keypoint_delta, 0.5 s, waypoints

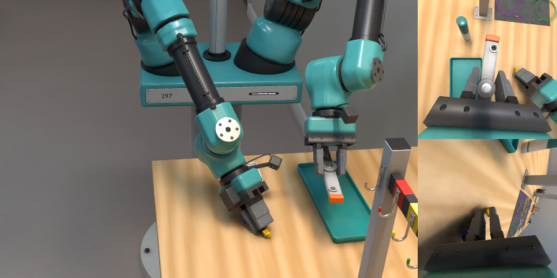R 124 844 1010, 51 64 -57, 43 -77 -48, 12. L 257 728 1038, 0 77 -64, -100 0 0, 32. Camera 868, 1 54 84, 100 -2 0

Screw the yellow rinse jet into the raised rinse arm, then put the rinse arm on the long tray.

R501505495 L500500500532500500468500500
